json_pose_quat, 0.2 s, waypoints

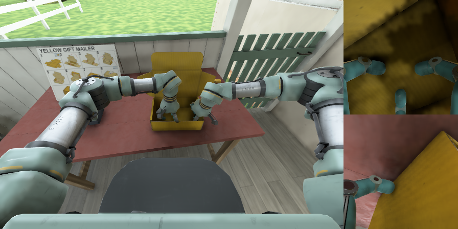R 528 -136 14, 35 7 -93, -7 100 5, 14, tips 0 -19 133, 10 8 130, -11 7 130. L 511 13 2, 0 1 -100, -2 100 1, 49, tips 0 31 133, 29 -16 132, -28 -16 132. Base. Head 0 49. Camera 97 3 512, 66 0 -75, 0 -100 0
{"right": {"position": [0.528, -0.136, 0.014], "rotation": [0.181, -0.030, 0.983, 0.031], "gripper": 0.014, "thumb": [0.000, -0.019, 0.133], "index": [0.010, 0.008, 0.130], "middle": [-0.011, 0.007, 0.130]}, "left": {"position": [0.511, 0.013, 0.002], "rotation": [0.002, -0.010, 1.000, 0.007], "gripper": 0.049, "thumb": [0.000, 0.031, 0.133], "index": [0.029, -0.016, 0.132], "middle": [-0.028, -0.016, 0.132]}, "base": [0.000, 0.000, 0.000], "head": [0.000, 0.851]}

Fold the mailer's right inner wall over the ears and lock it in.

{"right": {"position": [0.532, -0.135, 0.021], "rotation": [0.112, -0.049, 0.991, 0.063], "gripper": 0.012, "thumb": [0.000, -0.017, 0.132], "index": [0.010, 0.007, 0.130]}, "left": {"position": [0.510, 0.015, -0.012], "rotation": [-0.001, -0.011, 1.000, 0.017], "gripper": 0.051, "thumb": [0.000, 0.032, 0.133], "index": [0.029, -0.021, 0.136], "middle": [-0.026, -0.016, 0.134]}, "head": [0.000, 0.849]}
